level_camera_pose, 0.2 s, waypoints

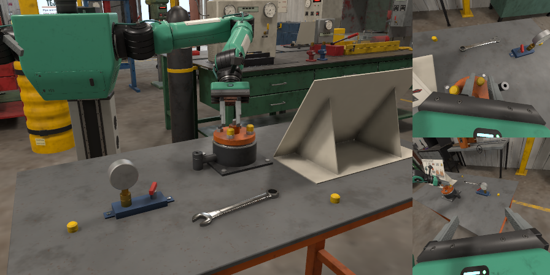R -542 90 902, 75 53 -40, -50 4 -87, 110. L 62 291 913, -3 70 -71, -100 0 4, 30. Base. Camera 426, -1 35 94, 100 2 0
R364523475575553460450504413110 L516573478497570429400500504030 B500500500

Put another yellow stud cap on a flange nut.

R364523476575553460450504413110 L506558471498570429400501504030
